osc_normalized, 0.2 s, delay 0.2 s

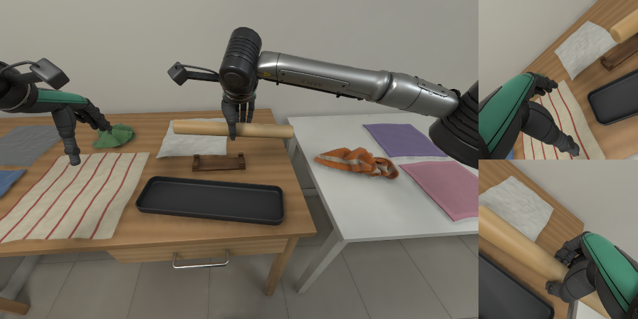R 523 14 1104, 0 0 -100, 100 4 0, 28, tips 15 22 124, 21 64 125, 4 65 125, -12 66 121, -28 62 109. L 439 316 1130, -1 0 -100, -100 0 1, 96, tips 15 12 123, 21 -106 124, 4 -106 125, -12 -107 122, -28 -104 102. Base. Head 0 40. Camera 108 -4 1385, 73 0 -68, 0 -100 0

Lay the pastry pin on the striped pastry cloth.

[0.000, 0.000, 0.000, 0.000, 0.000, 0.000, 0.72, 0.000, 0.000, 0.000, 0.000, 0.000, 0.000, 0.000, 0.000, 0.000, 0.000, 0.000, 0.000, 0.000, 0.000, 0.000, 0.000, 0.000, 0.000, 0.000, 0.000, 0.000, -1.00, 0.000, 0.000, 0.000, 0.000, 0.000, 0.000, 0.000, 0.000, 0.000, 0.000, 0.000, 0.000, 0.000, 0.000, 0.000, -0.014, 0.143, 0.000, 0.000, 0.000]
